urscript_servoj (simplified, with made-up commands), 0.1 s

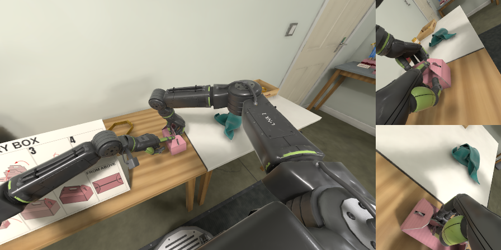R joints 93 24 -103 79 82 -95 142, 540 -146 71, -1 29 -96, 6 -96 -29, 0, tips 16 38 124, 22 52 125, 4 53 125, -13 52 122, -27 50 108. L joints 69 30 -80 104 70 -47 5, 449 -41 66, 4 -15 -99, -37 92 -16, 0, tips 31 -79 95, 26 -145 95, 5 -40 64, -10 -38 59, -22 -38 55. Torso joints 347. Base. Head -24 43. Camera 97 -33 545, 67 -30 -68, -41 -91 0
right: servoj([1.6257, 0.4117, -1.7904, 1.3850, 1.4369, -1.6619, 2.4846])
right: rq_move(255)
right: set_thumb([0.016, 0.038, 0.124])
right: set_index([0.022, 0.052, 0.125])
right: set_middle([0.004, 0.053, 0.125])
right: set_ring([-0.013, 0.052, 0.122])
right: set_little([-0.027, 0.050, 0.108])
left: servoj([1.2071, 0.5308, -1.3981, 1.8222, 1.2207, -0.8273, 0.0904])
left: rq_move(255)
left: set_thumb([0.031, -0.079, 0.095])
left: set_index([0.026, -0.145, 0.095])
left: set_middle([0.005, -0.040, 0.064])
left: set_ring([-0.010, -0.038, 0.059])
left: set_little([-0.022, -0.038, 0.055])
set_torso([0.347])
set_base([0.000, 0.000, 0.0000])
set_head([-0.4200, 0.7509])

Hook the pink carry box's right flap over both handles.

right: servoj([1.6235, 0.4132, -1.7914, 1.3888, 1.4389, -1.6617, 2.4836])
right: rq_move(251)
right: set_thumb([0.016, 0.035, 0.124])
right: set_index([0.022, 0.054, 0.125])
right: set_middle([0.004, 0.055, 0.125])
right: set_ring([-0.013, 0.055, 0.122])
right: set_little([-0.027, 0.052, 0.108])
left: servoj([1.2112, 0.5630, -1.3914, 1.8928, 1.1904, -0.8596, 0.1609])
left: set_index([0.021, -0.142, 0.098])
left: set_middle([0.005, -0.040, 0.065])
left: set_little([-0.021, -0.037, 0.055])
set_base([0.000, 0.000, 0.0001])
